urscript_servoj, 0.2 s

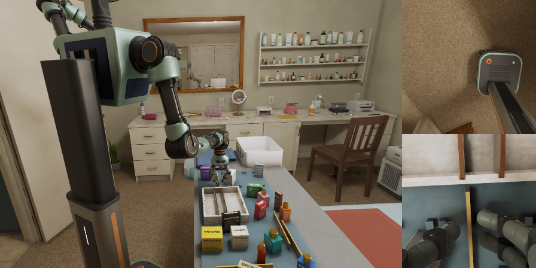R joints -7 13 91 13 -84 -121, 375 -315 64, 0 0 -100, -52 85 1, 16, tips 0 -17 145, 12 16 147, -12 16 147. L joints -4 145 128 -43 56 -65, 375 323 541, 0 0 -100, 0 -100 0, 126, tips 0 75 145, 12 -74 147, -12 -74 147. Torso joints 922. Base. Camera -533 -736 633, 83 48 -30, 49 -87 -3
servoj([-0.1178, 0.2304, 1.5865, 0.2337, -1.4710, -2.1188]) # right
rq_move(223) # right
set_thumb([0.000, -0.017, 0.145]) # right
set_index([0.012, 0.016, 0.147]) # right
set_middle([-0.012, 0.016, 0.147]) # right
servoj([-0.0621, 2.5305, 2.2411, -0.7585, 0.9806, -1.1286]) # left
rq_move(0) # left
set_thumb([0.000, 0.075, 0.145]) # left
set_index([0.012, -0.074, 0.147]) # left
set_middle([-0.012, -0.074, 0.147]) # left
set_torso([0.922])
set_base([0.000, 0.000, 0.0000])

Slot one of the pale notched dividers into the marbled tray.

servoj([-0.1083, 0.2215, 1.5315, 0.2266, -1.4274, -2.1312]) # right
rq_move(239) # right
set_thumb([0.000, -0.012, 0.145]) # right
set_index([0.012, 0.011, 0.147]) # right
set_middle([-0.012, 0.012, 0.147]) # right
set_base([0.000, 0.000, 0.0002])
